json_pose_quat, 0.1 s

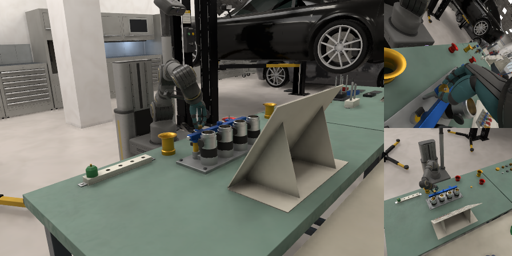R 450 -151 123, 0 0 -100, -26 96 0, 18, tips 13 23 104, 18 53 105, 3 54 104. Base. Camera 1188 -921 419, -68 68 -28, 71 70 -4
{"arm": {"position": [0.450, -0.151, 0.123], "rotation": [0.002, -0.132, 0.991, 0.000], "gripper": 0.018, "thumb": [0.013, 0.023, 0.104], "index": [0.018, 0.053, 0.105], "middle": [0.003, 0.054, 0.104]}, "base": [0.000, 0.000, 0.000]}

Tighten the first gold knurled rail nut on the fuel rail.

{"arm": {"rotation": [0.002, 0.016, 1.000, 0.000], "gripper": 0.003, "thumb": [0.014, 0.035, 0.101], "index": [0.017, 0.044, 0.102], "middle": [0.003, 0.050, 0.103]}}
